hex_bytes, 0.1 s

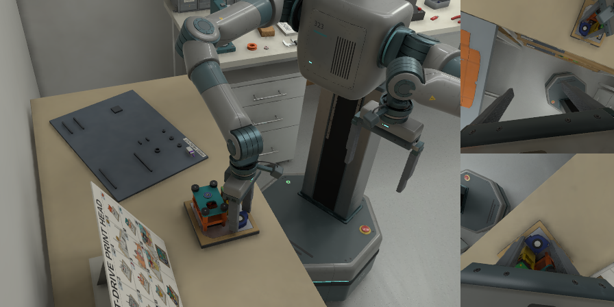R 68 1005 893, 1 100 0, -46 0 -89, 67. L 375 792 859, 0 100 0, -74 0 67, 128. Base. Camera 1043, 3 66 75, 100 -4 0

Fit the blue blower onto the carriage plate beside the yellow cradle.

8008008008027F78035C7800800800800800800000800800800
